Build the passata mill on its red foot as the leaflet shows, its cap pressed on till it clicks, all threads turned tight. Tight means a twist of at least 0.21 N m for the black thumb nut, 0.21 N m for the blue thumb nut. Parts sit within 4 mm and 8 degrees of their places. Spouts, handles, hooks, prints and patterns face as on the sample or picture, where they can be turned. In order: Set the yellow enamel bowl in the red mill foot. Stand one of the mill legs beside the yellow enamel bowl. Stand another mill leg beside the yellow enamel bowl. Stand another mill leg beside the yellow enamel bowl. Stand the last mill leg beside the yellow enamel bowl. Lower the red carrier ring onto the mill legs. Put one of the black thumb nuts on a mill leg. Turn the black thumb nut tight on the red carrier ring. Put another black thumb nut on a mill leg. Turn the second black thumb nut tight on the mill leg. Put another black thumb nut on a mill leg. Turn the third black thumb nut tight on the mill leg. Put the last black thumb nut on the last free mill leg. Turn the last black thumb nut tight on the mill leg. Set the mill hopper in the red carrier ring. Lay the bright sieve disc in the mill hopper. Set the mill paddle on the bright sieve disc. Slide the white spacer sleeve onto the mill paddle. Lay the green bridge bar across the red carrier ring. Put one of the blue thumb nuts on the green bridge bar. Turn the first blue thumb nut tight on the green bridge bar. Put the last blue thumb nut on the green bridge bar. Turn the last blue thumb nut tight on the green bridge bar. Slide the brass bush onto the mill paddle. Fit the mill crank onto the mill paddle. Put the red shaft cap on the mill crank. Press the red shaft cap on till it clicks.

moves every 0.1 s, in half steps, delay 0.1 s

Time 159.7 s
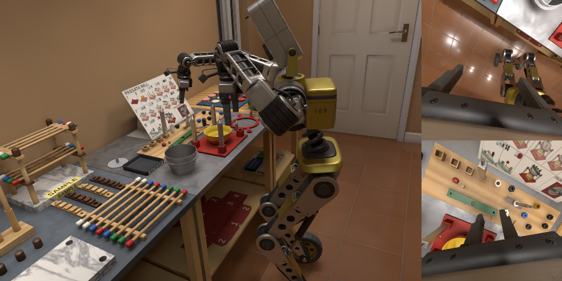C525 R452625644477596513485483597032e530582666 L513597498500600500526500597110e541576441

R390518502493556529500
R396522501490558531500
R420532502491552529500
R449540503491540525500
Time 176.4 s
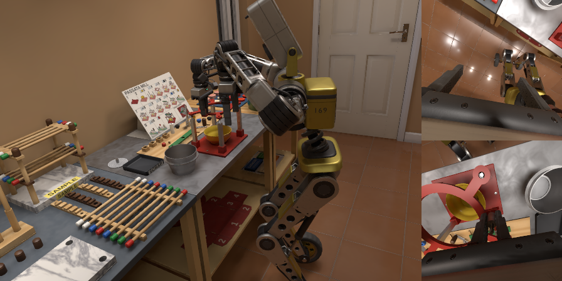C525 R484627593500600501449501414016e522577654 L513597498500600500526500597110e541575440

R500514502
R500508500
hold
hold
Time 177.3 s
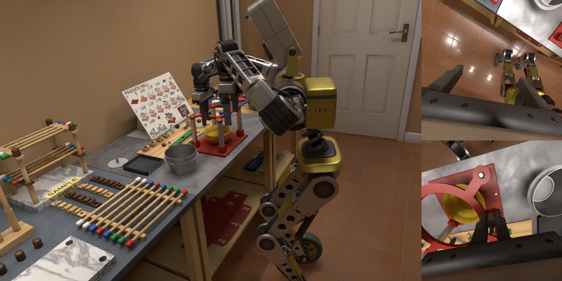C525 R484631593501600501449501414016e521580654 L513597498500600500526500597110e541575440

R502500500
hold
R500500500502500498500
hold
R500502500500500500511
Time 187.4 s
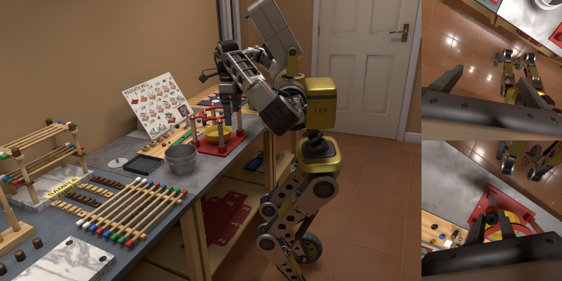C525 R524629624499600500526500403027e560584686 L513597497500600500526500597110e541576440

R502506502
R502496502
R502488500
R500482500
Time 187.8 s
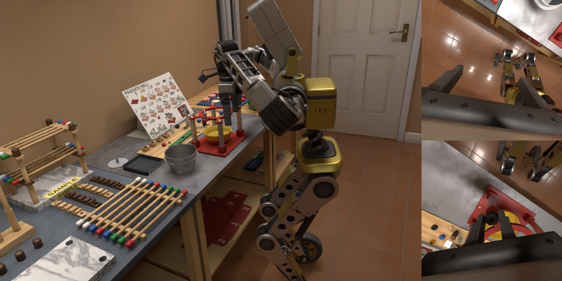C525 R524628624500600500526500403027e560584686 L513597498500600500526500597110e541576440

R500488500
hold
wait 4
R498502500
hold
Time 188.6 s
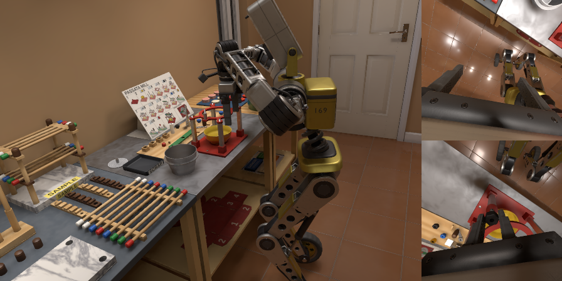C525 R524626624500600500526500403027e560583686 L513597498500600500526500597110e541575441

hold
hold
R500500500500500502500
R500500500499500506500
R500500500498500512500
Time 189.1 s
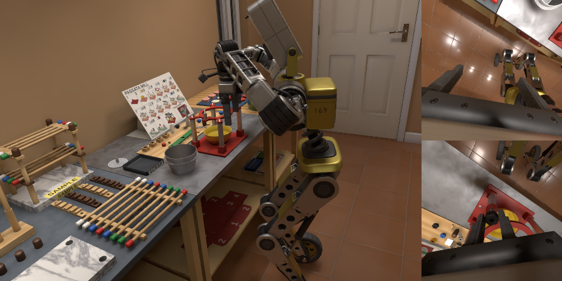C525 R524627624499600500526500403027e560583686 L513597498500600500526500597110e541575441

R500500500497500516500
R500500500496500513500
R500502500496500509500
R500510500
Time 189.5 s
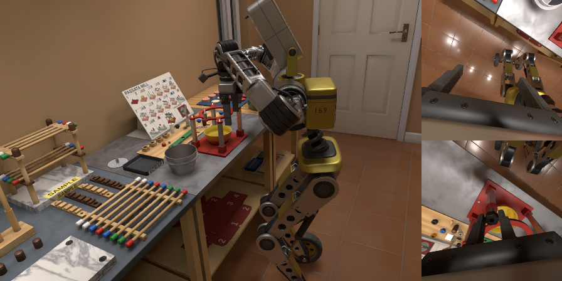C525 R524627624489599497526500403027e564585688 L513597498500600500526500597110e541576441

R500516500
R500518500
R500518500
R500512500
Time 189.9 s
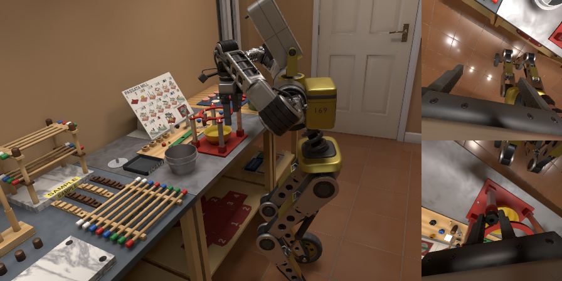C525 R524630624488599497526500403027e565586688 L513597498500600500526500597110e541576441

hold
hold
R500502500500500500513
hold
hold
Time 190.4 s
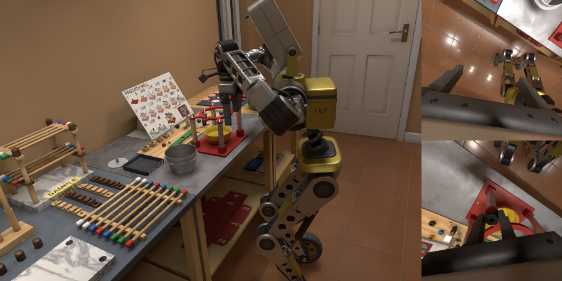C525 R524631624488599497526500403027e566587689 L513597498500600500526500597110e541576441

hold
hold
R500498502503500496500
R500498502504500491500
R500498500503500484500e479486492
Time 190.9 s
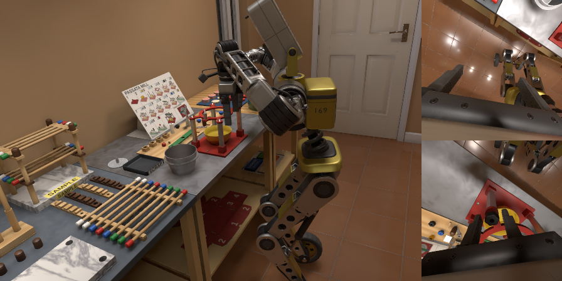C525 R524631624489599497526500403040e565587688 L513597498500600500526500597110e541576441

R502498500503500484500
R502498500504500491500
R500500500503500494500
R500500500
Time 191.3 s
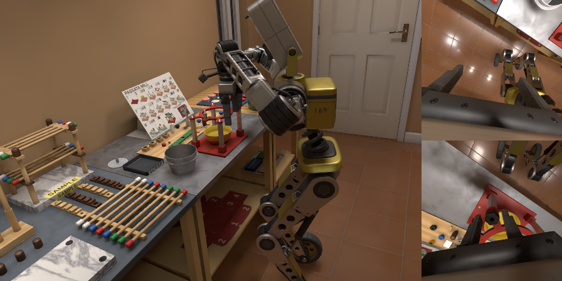C525 R524631624499600500526500403040e561584687 L513597498500600500526500597110e541575441

hold
hold
R500500500500500500460
hold
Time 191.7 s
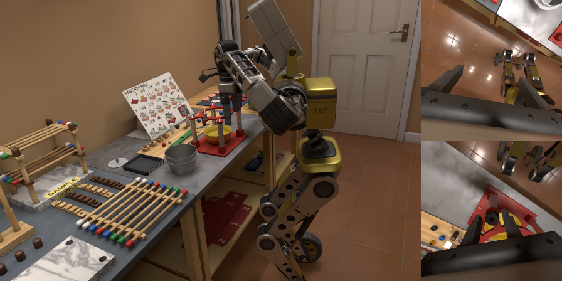C525 R525631624500600501526501403040e560584686 L513597498500600500526500597110e541575441

hold
hold
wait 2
R500500500500540500500
R500500500500584500500
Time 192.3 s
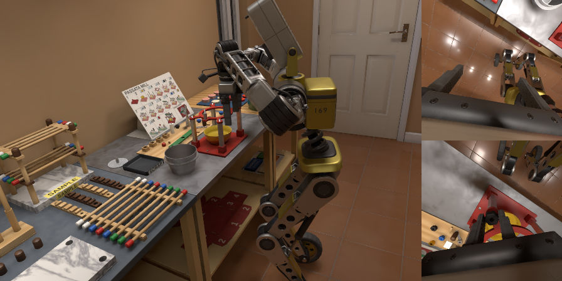C525 R525631624500600501522501402027e560584686 L513597498500600500526500597110e541575440

R500500500500602500500e504488499
R500500500500606500500
R500500500500608500500
R500500500500608500500
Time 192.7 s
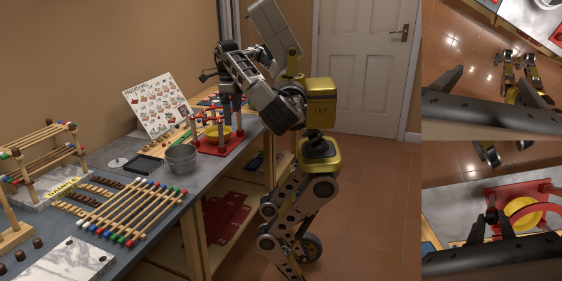C525 R525631624500600500447501415027e560582686 L513597497500600500526500597110e541575440

R500500500500608500500e506488499
R500500500500610500500
R500500500500610500500
R500500502500610500500
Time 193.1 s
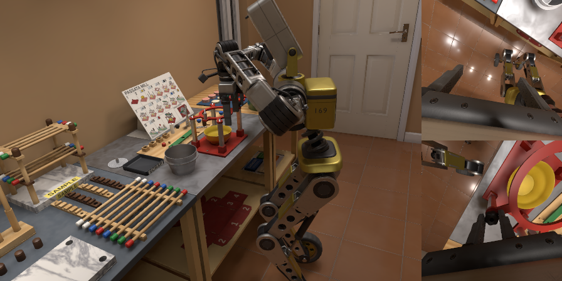C525 R525631624501600500402501483027e561581686 L513597497500600500526500597110e541576441

R500500502500608500500e506490499
R500500500500608500500
R500500500502610500500
R500500500502610500500e504488499
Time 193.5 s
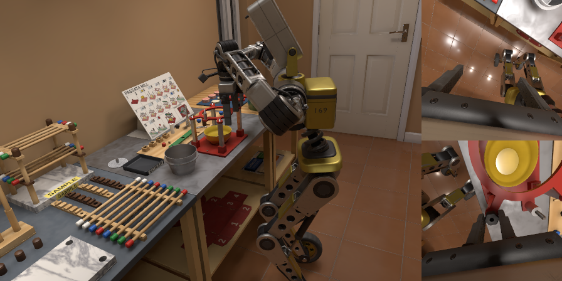C525 R524631624500600499421501561027e562579686 L513597498500600500526500597110e541575440

R500500500500608500500
R500500500502608500500
R500500502502608500500e504488499
R500500502500610500500
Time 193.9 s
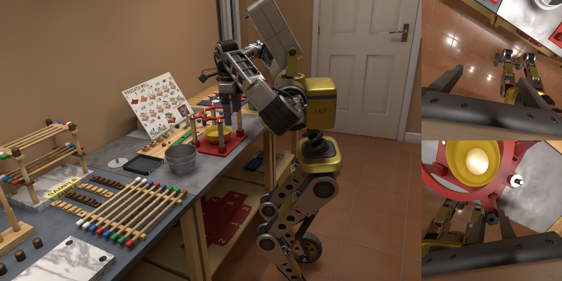C525 R524631624500600499492501600027e563577685 L513597498500600500526500597110e541576441

R502500500500610500500
R500500500502608500500e503486496
R500500500502608498500
R500500500500608500500
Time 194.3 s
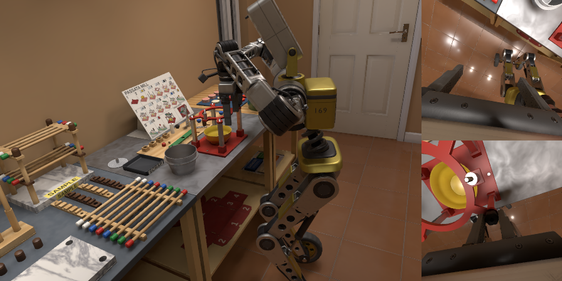C525 R524631624499600500560501580027e564575685 L513597498500600500526500597110e541576441

R500500500500604500500e503486496
R500500500500594500500
R500500500500558500500
hold
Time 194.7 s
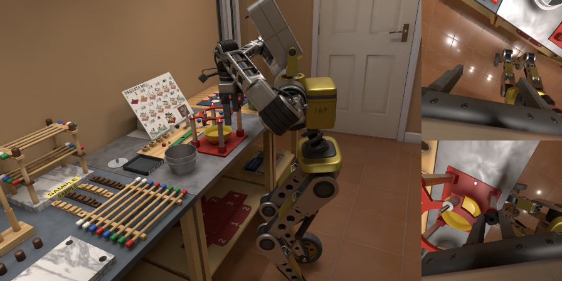C525 R524631624499600500600501509027e565573684 L513597498500600500526500597110e541575441

hold
hold
R500500500500500500510
R500500500500500500509
hold
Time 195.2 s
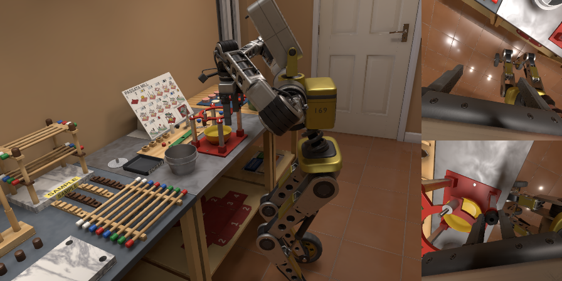C525 R524631624499600500600501506027e565573684 L513597498500600500526500597110e541575440

hold
R500500500500480500500
R500500500500446500500
R500500500500418500500e498506502
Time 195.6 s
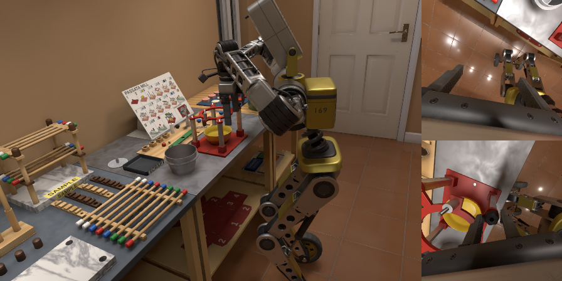C525 R524631624499600500600501508036e565573684 L513597498500600500526500597110e541575440

R500500500500402500500
R500500500500394500500
R500502500500392500500e496508499
R500500500500390500500
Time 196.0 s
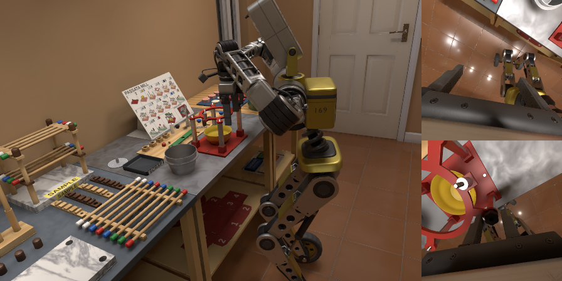C525 R524631624499600500567501574036e564575685 L513597498500600500526500597110e541575440

R500498500500390500500
R500500500500392500500
R500502500500392500500e498506502
R500500500500392500500
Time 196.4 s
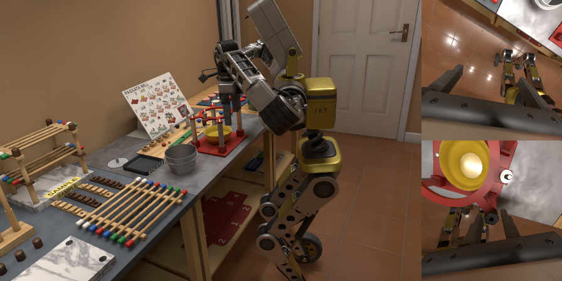C525 R524631624500600499491501600036e563577686 L513597498500600500526500597110e541575440

R500498500500390500500
R500500500500390500500
R500502500500392500500e498506502
R500500500500392500500
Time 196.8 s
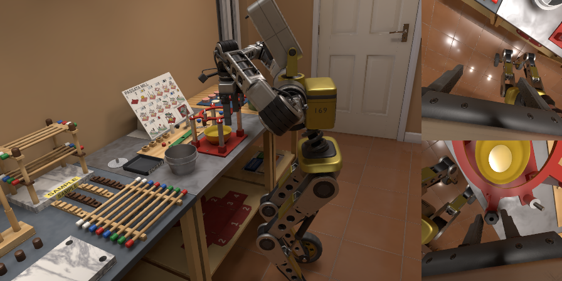C525 R524631624500600499420501560036e562580686 L513597498500600500526500597110e541575441

R500500500500392500500
R500500500500392500500e498506502
R500500500500390500500
R500500500500390500500
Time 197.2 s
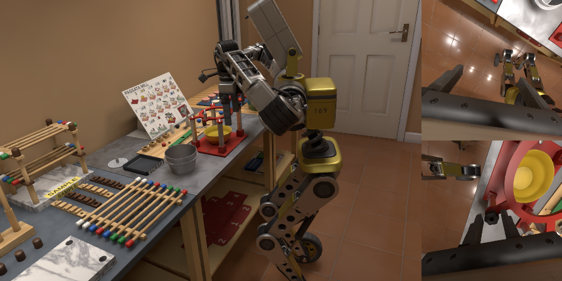C525 R524631624500600500402500481036e561581686 L513597498500600500526500597110e541576441

R500500500500392500500e498506502
R500500500500392500500
R500500500500392500500
R500500500500390500500
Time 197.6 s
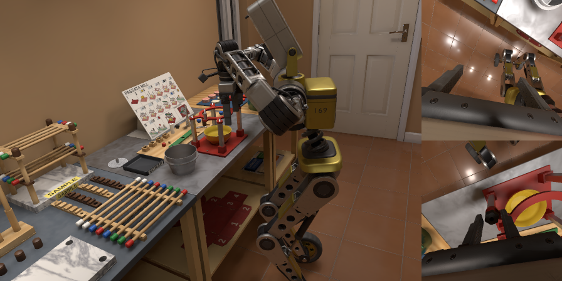C525 R524631624500600500448500415036e561583686 L513597498500600500526500597110e541575441

R500500500500390500500e498504500
R500500500500398500500
R500500500500408500500
R500500502500432500500
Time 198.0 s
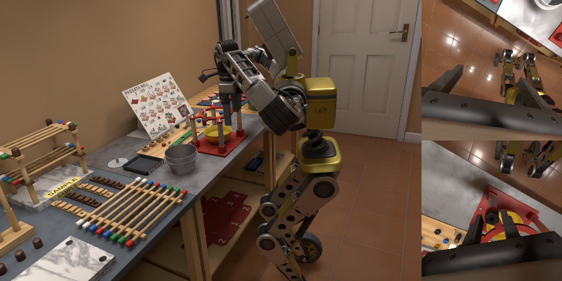C525 R524631624500600500527500404036e560584686 L513597498500600500526500597110e541576441

R500500500500468500500
R500500500
hold
hold
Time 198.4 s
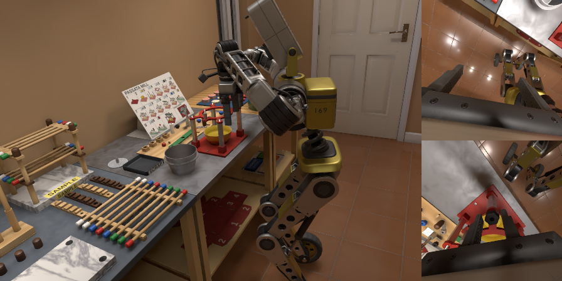C525 R524631624500600500555500417036e560586687 L513597498500600500526500597110e541576441

R500500500500500500476
hold
hold
hold
R500500500500520500500
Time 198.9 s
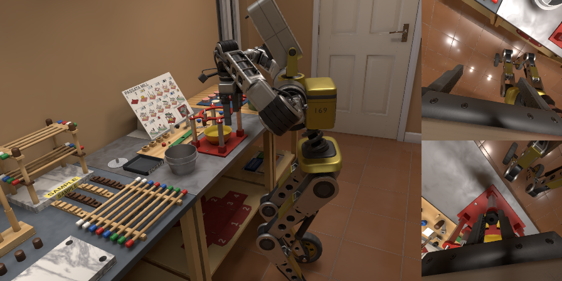C525 R524631624500600500555500417026e560586687 L513597498500600500526500597110e541575441

R500500500500554500500e502490498
R500500500500582500500
R500500500500600500500
R500500500500608500500e503488496
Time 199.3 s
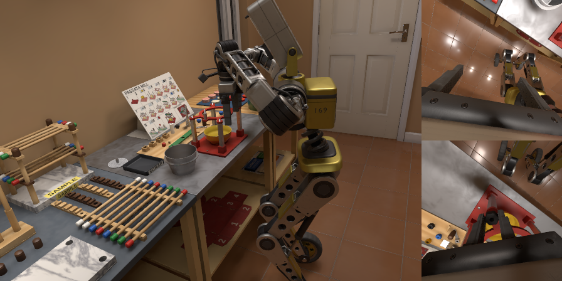C525 R524631624500600500521500402026e560584687 L513597498500600500526500597110e541575440

R500500500500608500500
R500500500500608500500
R500500500500610500500
R500500500500610500500e504490499
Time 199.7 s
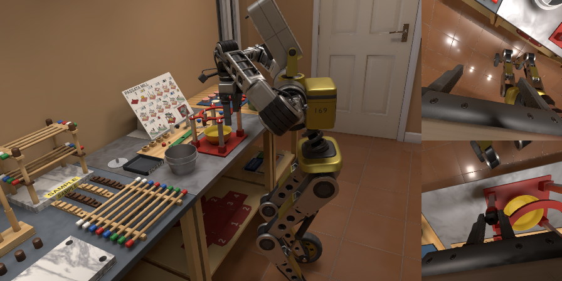C525 R524631624500600500443500418026e561583686 L513597498500600500526500597110e541576441

R500500500500608500500
R500500500500608500500
R500500500500610500500e506488499
R500500500500610500500
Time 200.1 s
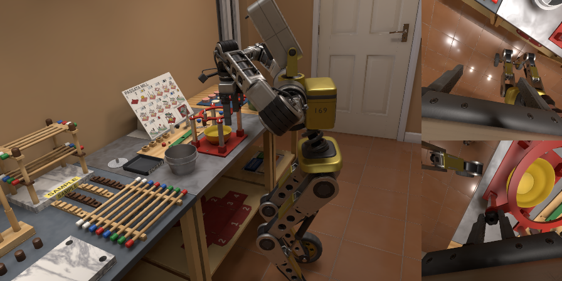C525 R524631624501600500401501487026e561581686 L513597498500600500526500597110e541576441

R500500500500608500500
R500500502500608500500
R500500502500610500500e506490499
R500500500502610500500
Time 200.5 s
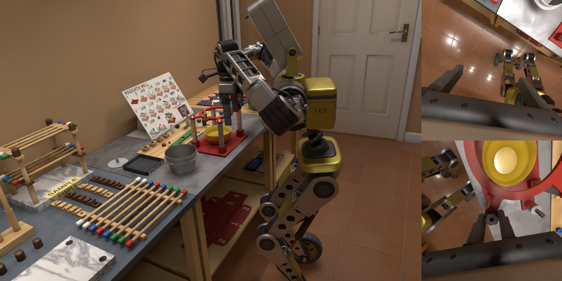C525 R524631624500600499424501565026e562579686 L513597498500600500526500597110e541575441

R500500500502608500500
R500500500500608500500e505490497
R500500502500610500500
R500500500502610500500
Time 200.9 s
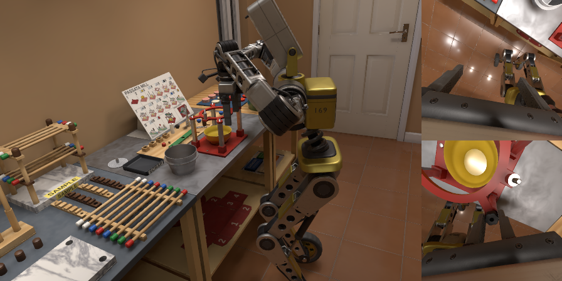C525 R524631624500600499497501600026e563577685 L513597498500600500526500597110e541576440

R500500500502608500500e503486496
R502500500500608500500
R502500500500610500500
R500500500500604500500e503486496
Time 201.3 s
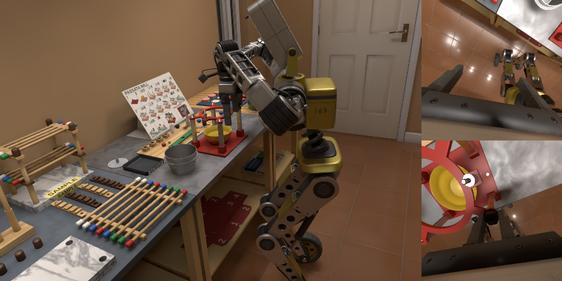C525 R524631624499600500572501569026e564575685 L513597498500600500526500597110e541576441

R500500500500594500500
R500500500500568500500
R500500500500530500500
hold
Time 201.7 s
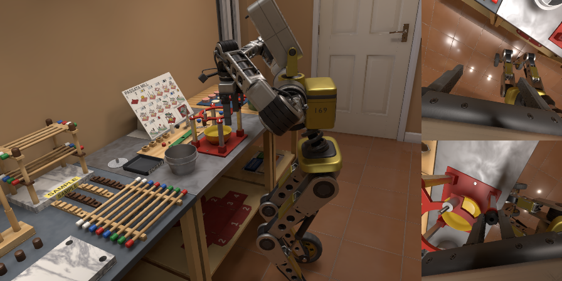C525 R524631624499600500599501513026e565573684 L513597498500600500526500597110e541575440

hold
R500500500500500500510
hold
hold
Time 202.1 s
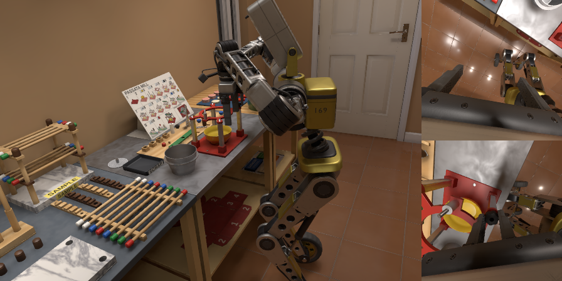C525 R524631624499600500600501506036e565573684 L513597498500600500526500597110e541575440

hold
R500500500500494500500
R500500500500464500500
R500500500500430500500
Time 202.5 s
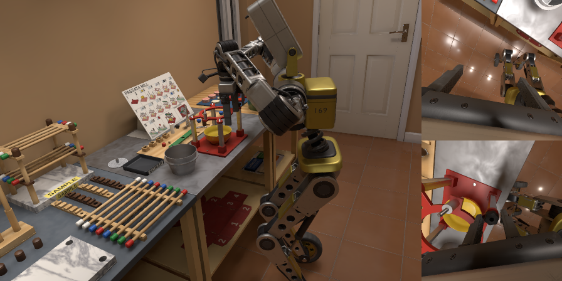C525 R524631624499600500600501507036e565573684 L513597498500600500526500597110e541575440

R500502500500408500500e498506502
R500500500500396500500
R500500500500392500500
R500500500500392500500
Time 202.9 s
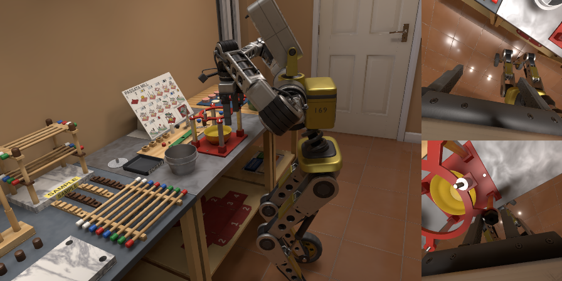C525 R524631624499600500567501574036e564575685 L513597498500600500526500597110e541575440

R500500500500392500500e500506502
R500500500500392500500
R500500500500392500500
R500500500500390500500
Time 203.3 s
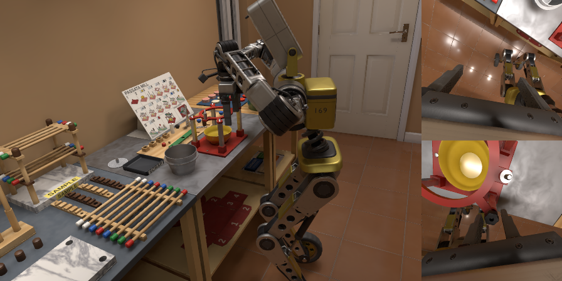C525 R524631624500600499491501600036e563577685 L513597498500600500526500597110e541576441

R500500500500390500500e498506502
R500500500500392500500
R500500500500392500500
R500500500500392500500e498506502
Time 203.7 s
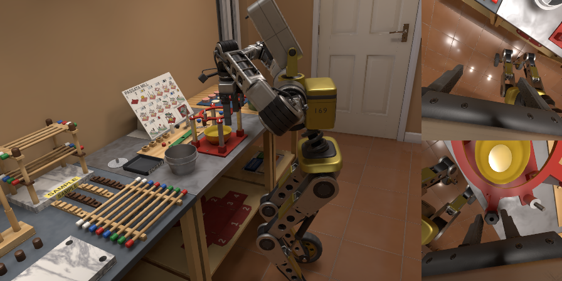C525 R524631624500600500420500560036e562579686 L513597498500600500526500597110e541576441

R500500500500392500500
R500500500500390500500
R500500500500390500500e496508501
R500500500500392500500
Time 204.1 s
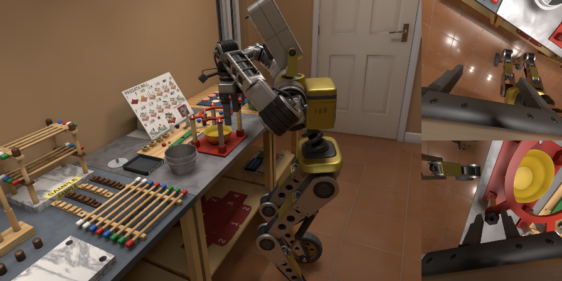C525 R524631624500600500400500491036e561581686 L513597498500600500526500597110e541576441

R500500500500392500500
R500500500500390500500e500506502
R500500500500390500500
R500500500500392500500
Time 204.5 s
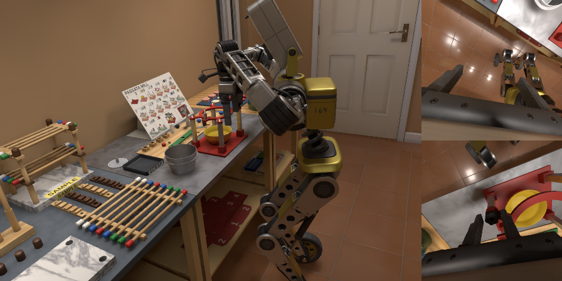C525 R524631624500600500439500420036e561583686 L513597498500600500526500597110e541576440

R500500500500392498500e496506501
R500500500500392500500
R500500500500402500500
R500500502500418500500e498506500
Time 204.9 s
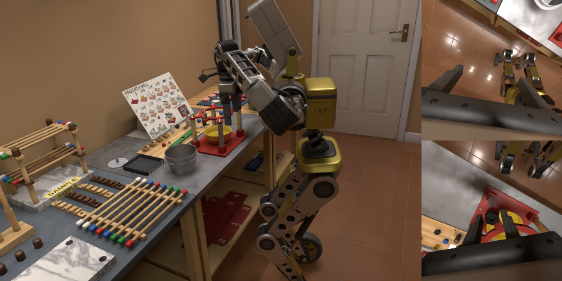C525 R525631624500600500527500404036e560585686 L513597498500600500526500597110e541575441

R500500500500450500500
R500500500
hold
hold
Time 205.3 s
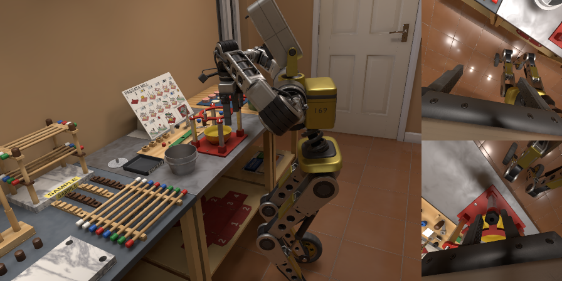C525 R524631624500600500555500416036e560585687 L513597498500600500526500597110e541575440

R500500500500500500476
hold
hold
hold
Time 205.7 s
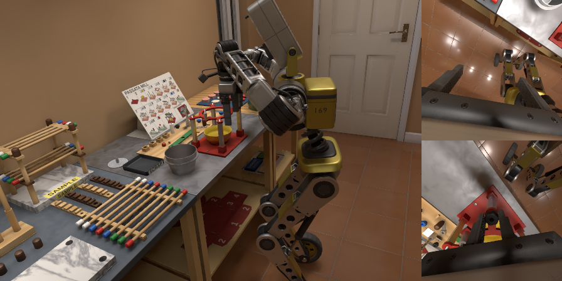C525 R524631624500600500555500416026e560585687 L513597498500600500526500597110e541575440

R500500500500514500500
R500500500500540500500
R500500500500568500500e502492498
R500500500500592500500
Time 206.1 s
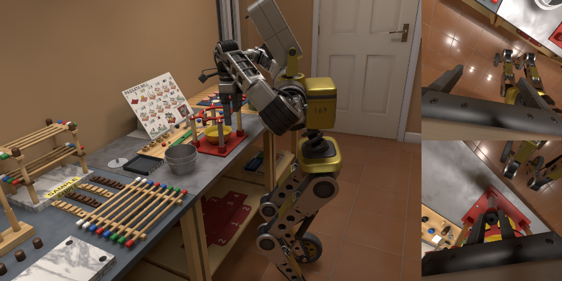C525 R525631624500600500542500409026e560585687 L513597498500600500526500597110e541575440

R500500500500604500500
R500500500500608500500e502490498
R500500500500608500500
R500500500500608500500
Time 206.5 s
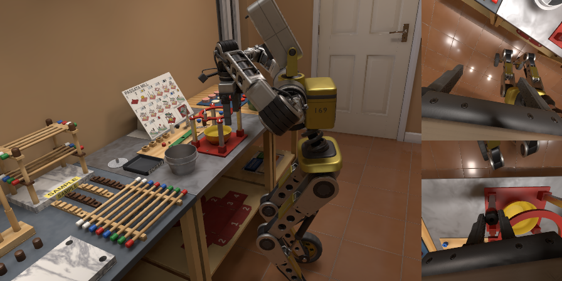C525 R525631624500600500459500409026e560583686 L513597498500600500526500597110e541575441

R500500500500610500500e504490499
R500500500500610500500
R500500500500608500500
R500500502500608500500e506492499
